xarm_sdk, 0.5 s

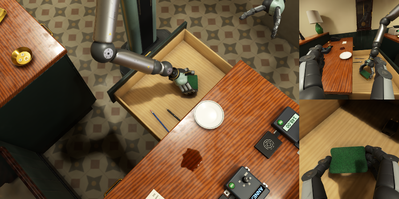R 472 -166 33, 46 45 -76, 70 -71 1, 86, tips 0 -54 145, 23 48 146, 0 49 147, -23 49 147. L 570 80 423, 8 -99 -8, -98 -7 -20, 126, tips 0 76 145, 23 -74 147, 0 -74 147, -23 -74 147. Camera 747 -708 1420, -25 21 -94, 71 71 -3
right.set_servo_cartesian([471.8, -166.1, 32.6, 179.6, -40.1, 45.0])
right.set_gripper_position(578)
right.move_thumb(0.0, -54.4, 145.0)
right.move_index(23.0, 47.8, 146.4)
right.move_middle(0.0, 49.0, 146.8)
right.move_ring(-23.0, 48.8, 146.8)
left.set_servo_cartesian([570.4, 80.2, 422.6, -110.3, -77.4, -155.4])
left.set_gripper_position(850)
left.move_thumb(0.0, 75.8, 144.9)
left.move_index(23.0, -74.1, 146.5)
left.move_middle(0.0, -74.1, 146.5)
left.move_ring(-23.0, -74.1, 146.5)

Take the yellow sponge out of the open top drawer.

right.set_servo_cartesian([471.1, -165.9, 33.9, 179.6, -40.1, 45.0])
right.set_gripper_position(444)
right.move_thumb(0.0, -43.0, 145.0)
right.move_index(23.0, 38.8, 146.4)
right.move_middle(0.0, 39.7, 146.8)
right.move_ring(-23.0, 40.4, 146.7)
left.set_servo_cartesian([570.3, 80.0, 422.7, -110.2, -77.3, -155.5])
